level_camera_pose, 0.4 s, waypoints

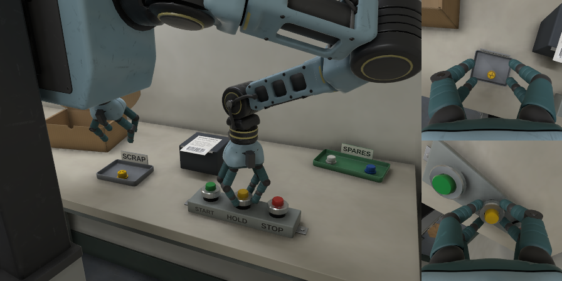R 62 440 725, 0 100 0, 97 0 25, 26, tips 18 -22 132, 19 21 132, -19 22 132, -19 -22 132. L -252 364 927, 9 88 47, 98 0 -18, 55, tips 19 36 131, 19 -35 131, -19 -35 131, -19 35 131. Base. Camera 1277, -1 39 92, 100 2 0
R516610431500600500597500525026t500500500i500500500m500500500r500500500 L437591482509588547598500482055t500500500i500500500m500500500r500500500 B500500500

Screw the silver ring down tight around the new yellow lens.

R516610431500600500567500425008t500518492i500477489m500475488r500524489 L437591482508588547598500483055
